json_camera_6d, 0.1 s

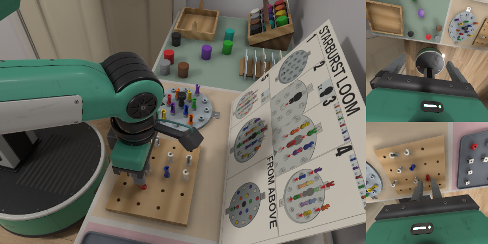R -78 94 499, -4 67 74, -19 72 -67, 22. L -53 -418 634, -4 68 73, -22 71 -67, 110. Camera 1302, 4 -68 -73
{"right": {"position": [-0.078, 0.094, 0.499], "rotation": [0.982, 0.165, -0.095, -0.186, 0.723, -0.665], "gripper": 0.022}, "left": {"position": [-0.053, -0.418, 0.634], "rotation": [0.975, 0.188, -0.118, -0.218, 0.711, -0.669], "gripper": 0.110}}

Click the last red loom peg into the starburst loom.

{"right": {"position": [-0.078, 0.100, 0.503], "rotation": [0.982, 0.164, -0.096, -0.186, 0.720, -0.669], "gripper": 0.022}, "left": {"position": [-0.052, -0.418, 0.635], "rotation": [0.975, 0.187, -0.119, -0.218, 0.710, -0.669], "gripper": 0.110}}
